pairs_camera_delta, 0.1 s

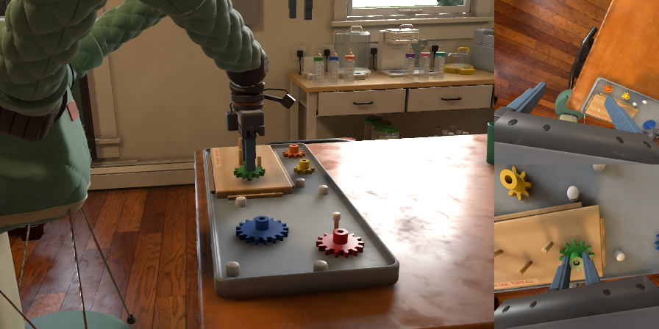R 4 -3 1082, 3 95 32, 18 31 -93, 22. L 149 -423 1426, 2 95 32, 26 30 -92, 110. Camera 420, -3 -95 -32

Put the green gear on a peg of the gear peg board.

R: position x=+0 y=+10 z=+4 rotation rx=+0.0 ry=+0.0 rz=-0.1 grip=-22 | L: position x=+0 y=+0 z=+0 rotation rx=+0.0 ry=+0.0 rz=-0.1
